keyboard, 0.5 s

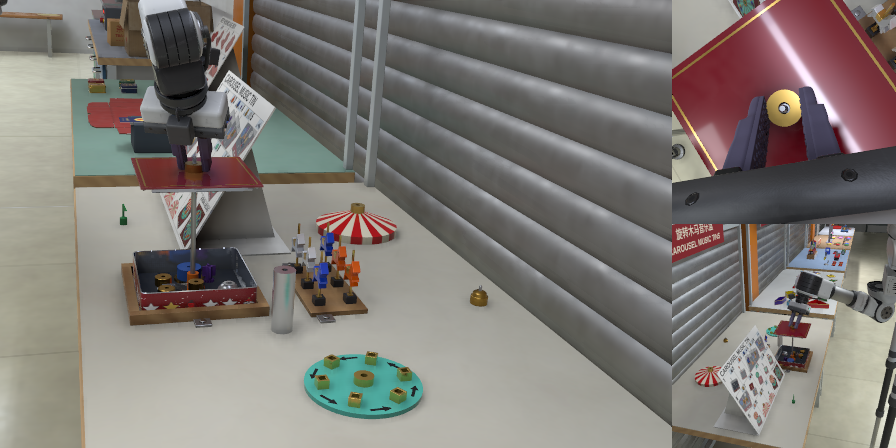R -188 296 1149, 4 84 54, 100 0 -8, 25. Base. Camera 509, 2 31 95, 100 -7 0

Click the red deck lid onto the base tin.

> f85 x25
